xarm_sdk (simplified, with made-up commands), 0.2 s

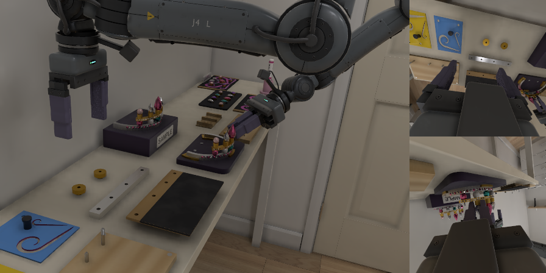R 231 -94 885, 60 65 -46, -74 67 -1, 13. L 426 269 991, 0 0 -100, 0 -100 0, 94. Base. Camera 29 817 1247, 27 -88 -38, -94 -33 8
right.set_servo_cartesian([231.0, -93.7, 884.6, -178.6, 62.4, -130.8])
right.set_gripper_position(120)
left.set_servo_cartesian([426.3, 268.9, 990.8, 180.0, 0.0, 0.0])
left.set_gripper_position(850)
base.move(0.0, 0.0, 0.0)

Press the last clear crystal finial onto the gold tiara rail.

right.set_servo_cartesian([231.1, -93.6, 882.9, -178.5, 61.1, -130.7])
right.set_gripper_position(211)
left.set_servo_cartesian([426.2, 269.1, 991.2, 180.0, 0.0, 0.0])
